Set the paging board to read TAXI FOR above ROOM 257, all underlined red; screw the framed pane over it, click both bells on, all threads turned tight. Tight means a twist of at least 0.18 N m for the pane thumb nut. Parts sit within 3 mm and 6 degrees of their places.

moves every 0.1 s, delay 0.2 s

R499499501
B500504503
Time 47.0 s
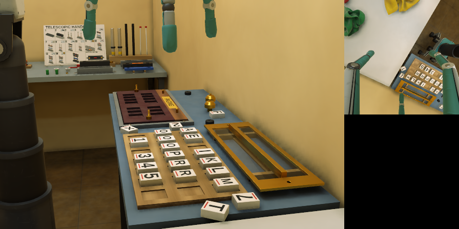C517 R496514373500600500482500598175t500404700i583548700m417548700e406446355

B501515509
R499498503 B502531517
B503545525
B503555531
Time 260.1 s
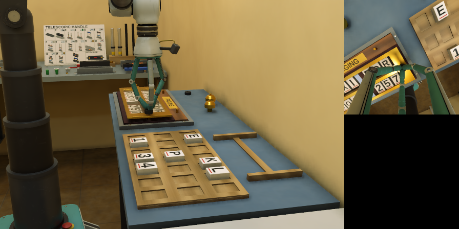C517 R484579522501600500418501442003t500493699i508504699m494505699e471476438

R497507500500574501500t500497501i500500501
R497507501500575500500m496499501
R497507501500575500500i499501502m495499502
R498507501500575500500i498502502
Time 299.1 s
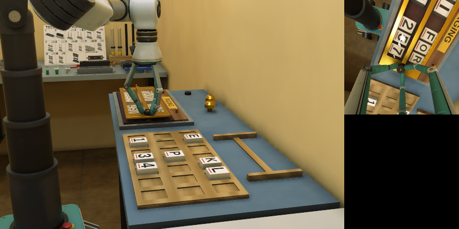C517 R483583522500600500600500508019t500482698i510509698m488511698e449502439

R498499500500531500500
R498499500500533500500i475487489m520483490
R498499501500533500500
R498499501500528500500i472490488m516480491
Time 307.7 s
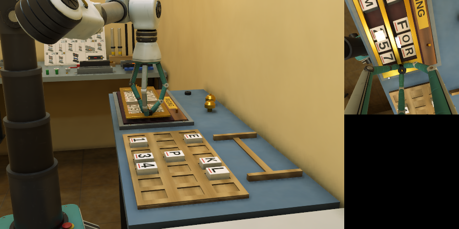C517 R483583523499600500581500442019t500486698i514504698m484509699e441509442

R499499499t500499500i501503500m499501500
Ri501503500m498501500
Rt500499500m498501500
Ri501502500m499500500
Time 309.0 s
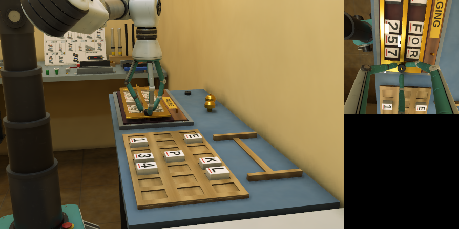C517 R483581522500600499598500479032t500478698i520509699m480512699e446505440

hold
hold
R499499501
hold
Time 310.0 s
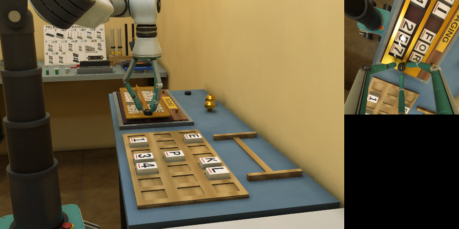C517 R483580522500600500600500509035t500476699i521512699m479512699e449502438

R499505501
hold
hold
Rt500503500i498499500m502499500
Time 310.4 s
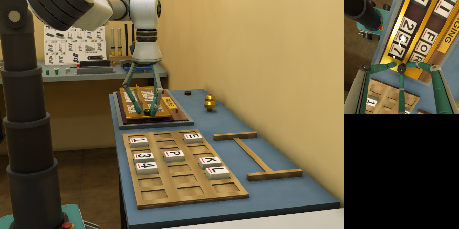C517 R483583522500600500600500509035t500475699i521512699m479512699e448502439

Rt500505500i496498500m504498500
Rt500505500
Rt500505500i496498500m499500500
Rt500504500i496498500m499500500
Rt500505498i493497498m508495498
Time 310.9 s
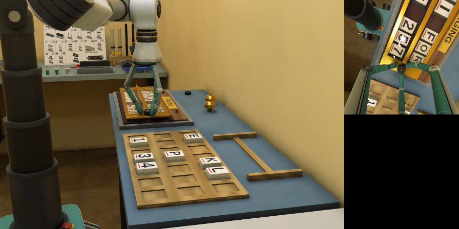C517 R483583522500600500600500509028t500480699i518510699m481511699e448502438

Rt500507497i491495496m512493496
Rt500509497i489493496m513493496
R499499500500502500500t500510497i489493496m512493496
R499498500500510500500t500511497i488492496m513493496
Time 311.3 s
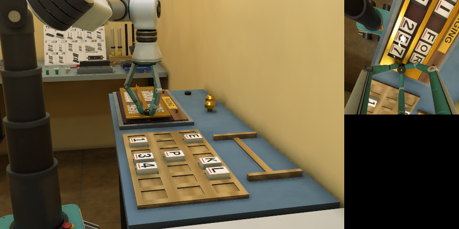C517 R483583522500600500600500509021t500483699i514508698m484509699e448502439

R499498501500519500500t500512496i487491495m514492495
R499498501499526500500t500513496i485491494m515491495e494505501
R499499501499529500500t500514496i483491494m516489494
R499499501500530500500t500515495i481492493m516487493
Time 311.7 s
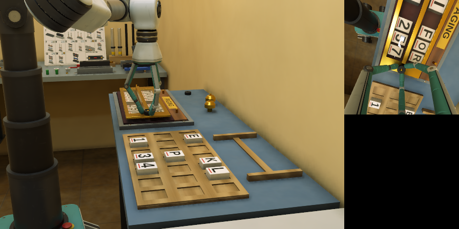C517 R483583522500600501600500496020t500483698i514506698m486510699e447503439

R499499501500528500500t500516495i479493492m516484493
R498498500500520500500t500517495i477494492m516481492
Rt500518494i475495491m516478491
R499498501t500518493i473495490m516476490
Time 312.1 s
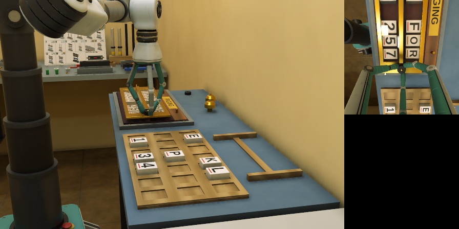C517 R483583522499600500593501463019t500484698i515503698m489513698e444506440

Rt500520493i471495489m516474490
Rt500521492i469495488m517472488
Ri468495488m518471488
R499499501500506499500t501522492i466495487m519469487
R499498501500514499500
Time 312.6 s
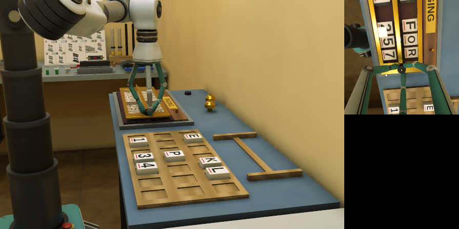C517 R483583522499600500591501458019t500485698i515503698m489513698e443507440

R499498501500517500500t501522492i466497487m518467487
R499498500500513500500t501522492i466498487m517466486
R498499500t501523491i467499487m517464485
Rt501521492i471503489m518464485
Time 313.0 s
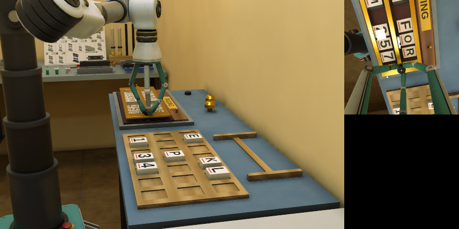C517 R483583523500600501585500447017t500485698i512501698m488513699e442508441

Rt501520493i472504490m517465486
hold
Rt501515495i481498493m518478490
Rt500505499i493501498m505491498
Rt500499500i500501500m499500500
Rt500499500i500501500m498500500
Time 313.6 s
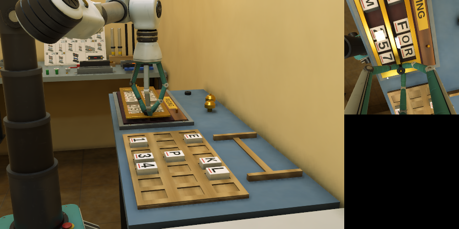C517 R484583523500600501583500444018t500485698i512501698m488514699e441509441

R498499499t500498500i500501500m497500500
Rt500498500i500502500
Rt500497500i501502500m497500500
Ri501503499
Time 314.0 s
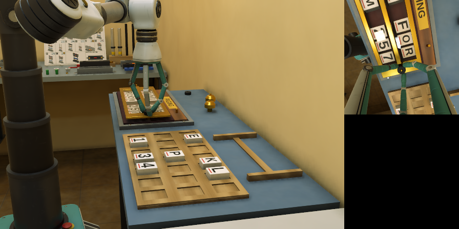C517 R483583523500600501583500444023t500482699i515502699m485516699e441509441

Rt500500499m499500500
Rt500501500
R499499501500499500500t500498500i502503500m499500500
R499497501500492500500t500496501i504505501m497498500
R499494501500486500500t500496501i504505501
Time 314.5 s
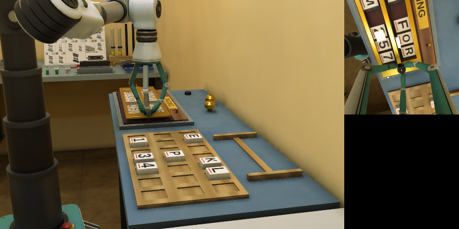C517 R483583522500600500583500444027t500481698i517505698m483516699e441509441

R499485501500486500500i502504501m497498500
R500476504500491500500t500497500i502503501m497499500
R505471517500489500500
R511473533500482500500t500498500i502502500
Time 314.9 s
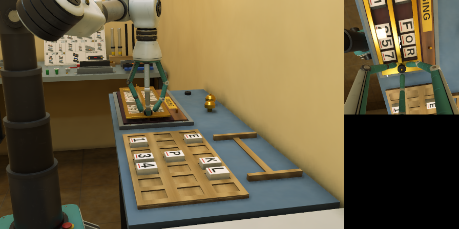C517 R483582522500600500589500454034t500477699i521510699m480514699e443507441

R517480550500474500500i501501500
R521489560500469500500
R523495565500467500500
R523498566500466500500
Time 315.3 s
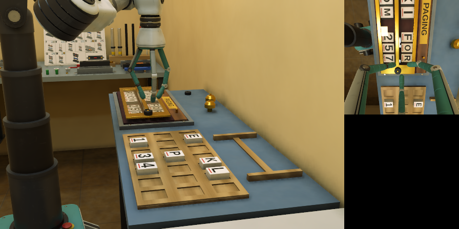C517 R486573531500600501596500471039t500474699i522513699m478513699e450509448

R523499566500465499500e539498557
R523499566500465499500
R523498566500465499500
R523498566501465500500
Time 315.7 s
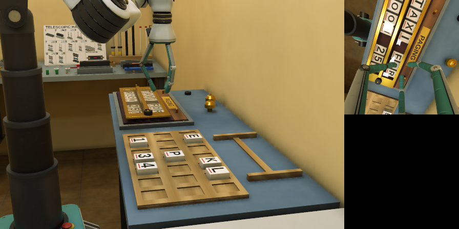C517 R494572553499600500600501510039t500474699i523513699m478513699e463511468

R523498567501465500500
R523499566501466500500
R524498567501466499500
R524498566501465499500
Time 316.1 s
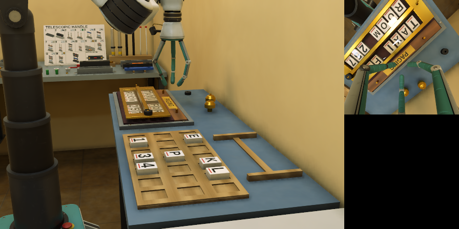C517 R502572575499600500587501549039t500474699i523513699m478513699e474508489

R523499566501464499500
R522503564501465499500
R519515556501470499500
R515526544500477499500
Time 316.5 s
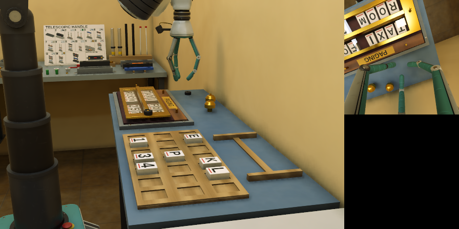C517 R510572598499600500561501579039t500474699i523513699m478513699e480501511

R509532527500486499500
R504529514
R501519504
hold
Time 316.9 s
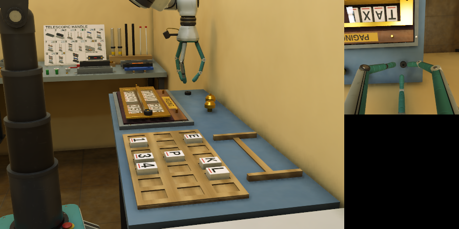C517 R515580614499600499535501594039t500474699i523513699m478513699e479495531

R499502499
R499500500
hold
hold
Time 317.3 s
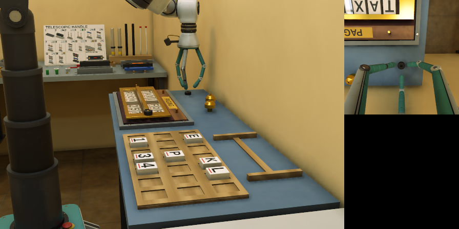C517 R516585615500600500533500594039t500474699i523513699m478513699e477496533

R498506500
R498513500
R498516500
R499514500500499500500t500502500i498499500m502499500
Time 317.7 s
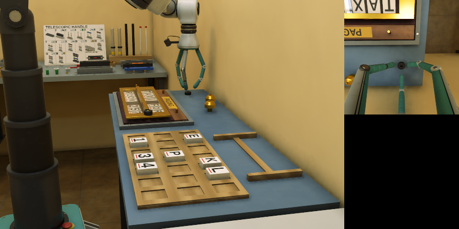C517 R516586615500600500533500594039t500474699i523513699m478513699e477496533

R499509501t500507500i493496500m507496500
Rt500501500i499500500m501499500
Rt500505499i493496498m506496498
Rt500501500i498499500m502499500
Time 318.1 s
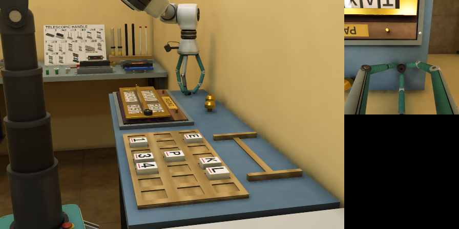C517 R516591615500600500532500595029t500479699i518510699m482511699e475497535

Rt500503501i497498501m503498501
Rt500503501i498499501m502499501
Rt500504500
Rt500503499i496498499m504498499
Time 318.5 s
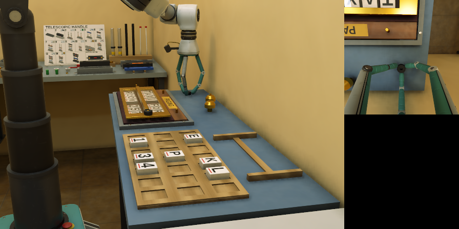C517 R516591615500600500532500595024t500480700i516509700m484509700e475497536

Rt500506497i491495496m509494496
Rt500510496i486491494m514491494
Ri487492495
R498497500i488493496
R498488500
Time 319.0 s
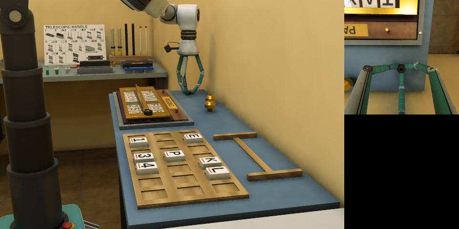C517 R516591615500600500532500595020t500482699i514508699m486508699e475497536

R498476500e510493492
R495460500e515490486
R489450500500498500500e516488483
R482453499500488500500
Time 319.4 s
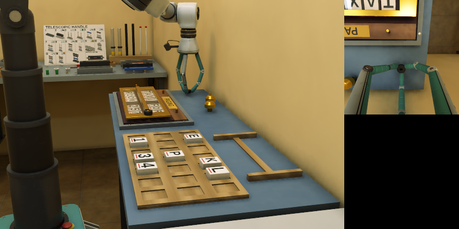C517 R516588615500600500532500595020t500482699i514508699m486508699e476497534

R476463498500476500500
R471475497500464500500
R468484497499457501500
R463491497499453501500
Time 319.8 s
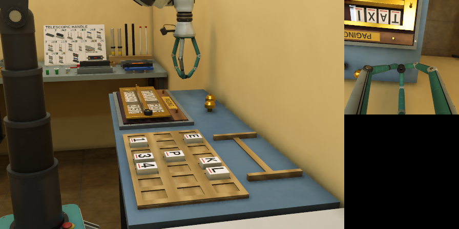C517 R511573615500600501521499598020t500482699i514508699m486508699e481494528

R461496497499452501500
R458498497500451500500
R458499496500452500500e507494490
R458499496500452500500
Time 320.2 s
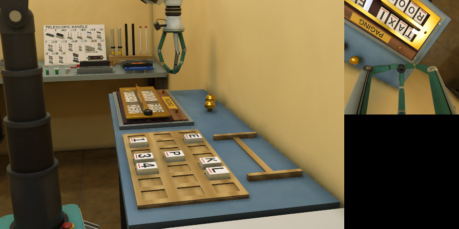C517 R500569613500600500470500595020t500482699i514508699m486508699e484492523

R457499496500452501500
R457499497500452501500
R457499497500452501500
R458499497500453500500
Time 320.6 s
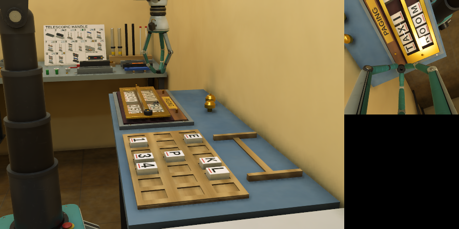C517 R486569612500600500423500564020t500482699i514508699m486508699e486491520

R460500496500455500500
R468502497500464500500
R478503498499475501500
R488503500499486501500
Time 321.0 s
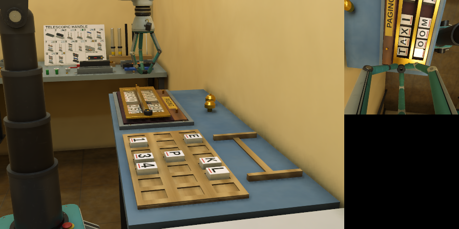C517 R472569610500600501401500514020t500482699i514508699m486508699e487489520

hold
R497500500500498500500
R498499500
hold
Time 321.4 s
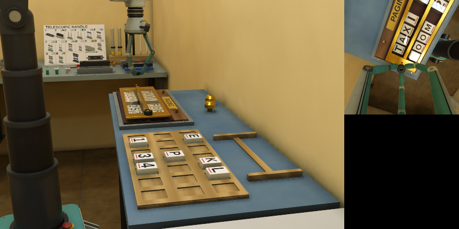C517 R467571610499600500400499491020t500482699i514508699m486508699e487488521

hold
R498508501499500499500
R497517501
R496522500498500499500
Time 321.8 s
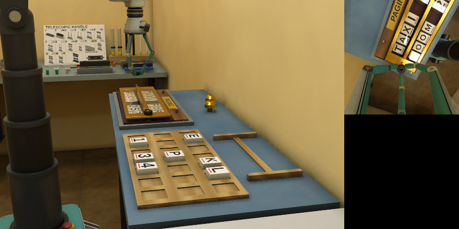C517 R467571610499600500400499491020t500482699i514508699m486508699e487488521

R497521500498500498500
R497517501
R498514501
R498512501
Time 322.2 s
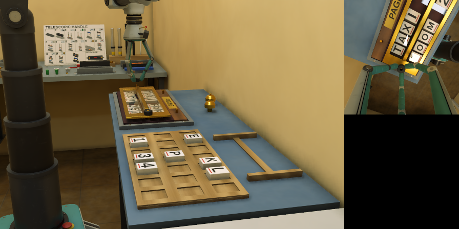C517 R466577609501600498400501491020t500482699i514508699m486508699e485490522

R499510500
R499507500
hold
hold
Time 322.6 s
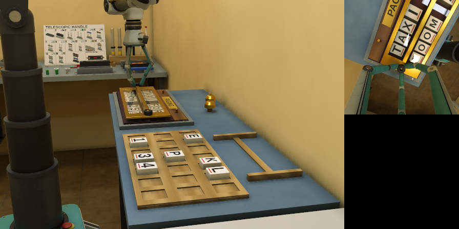C517 R466582609501600498400501491020t500482699i514508699m486508699e484492523

hold
R499500501500516500500
R499501501500531500500
R500501501500543500500i488492495m512490495
